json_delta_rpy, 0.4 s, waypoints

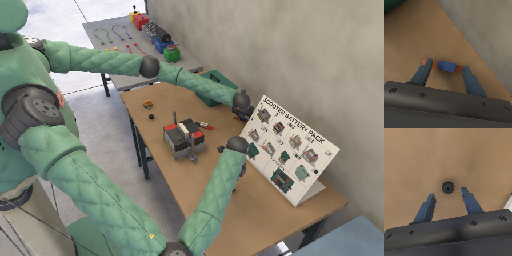R 703 -391 58, 0 0 -100, 90 43 0, 54. L 1018 -18 42, 43 37 -82, 65 -76 0, 62. Base. Camera 223 -990 1018, 33 68 -66, 90 -44 -1

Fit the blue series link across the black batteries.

{"right": {"position": {"x": 0.0, "y": 0.1, "z": 0.2}}, "left": {"position": {"x": 5.0, "y": 4.8, "z": -22.1}, "rotation": {"roll": -0.1, "pitch": 0.1, "yaw": 0.0}}}
